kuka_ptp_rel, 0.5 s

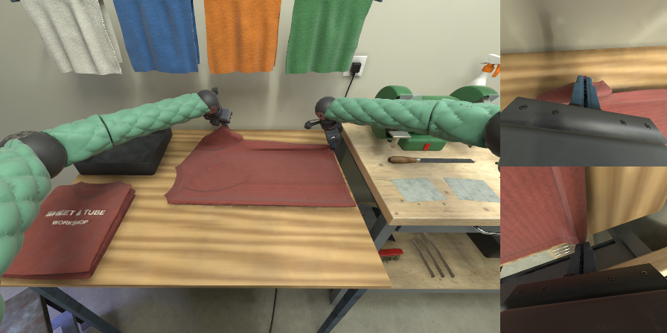R joints 88 38 -106 75 68 -78 -45, 970 -363 837, 18 -37 -91, 98 1 19, 4. L joints 77 31 -85 78 56 -51 37, 1049 117 898, 61 -20 -77, -31 -95 0, 3. Torso joints 667. Base. Head 0 41. Camera 151 -1 1433, 75 0 -67, 0 -100 0

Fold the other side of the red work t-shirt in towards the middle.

R: PTP_REL {A1 1.37, A2 3.56, A3 -0.52, A4 7.46, A5 -4.60, A6 1.41, A7 6.11}
R: GRIP(0.0)
L: PTP_REL {A1 1.83, A2 3.78, A3 0.45, A4 12.15, A5 -7.73, A6 -9.42, A7 16.55}
L: GRIP(0.2)
SET_torso({t1 -0.9})
